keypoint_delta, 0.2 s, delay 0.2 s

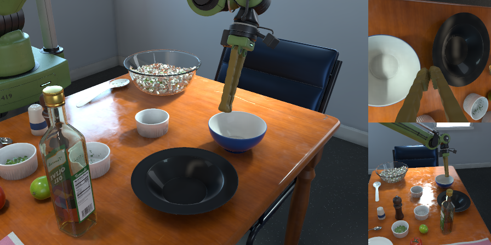R 100 377 759, -22 90 -37, -46 -43 -78, 0. Camera 523, 0 49 87, 100 0 0

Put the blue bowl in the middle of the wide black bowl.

R546506567519517532482484469
